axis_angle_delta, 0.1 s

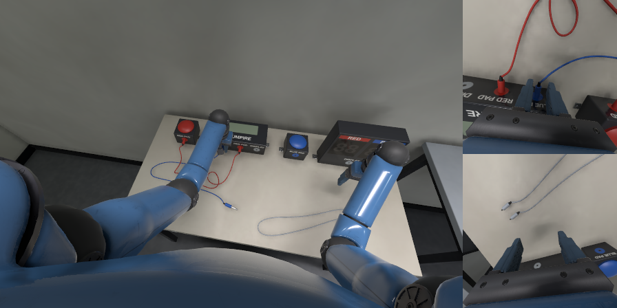R 471 -385 156, 1 0 -100, 13 99 0, 71. L 601 141 67, 6 0 -100, 0 100 0, 28. Base. Camera 99 10 869, 51 9 -85, 17 -99 0

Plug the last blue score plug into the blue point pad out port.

right position: -1.4 5.7 -0.9; rotation: -0.03 -0.12 -0.99 11.1; gripper: 3.8
left position: -3.1 1.8 2.5; rotation: -0.27 -0.96 0.01 1.2
base: 0.0 0.0 0.0
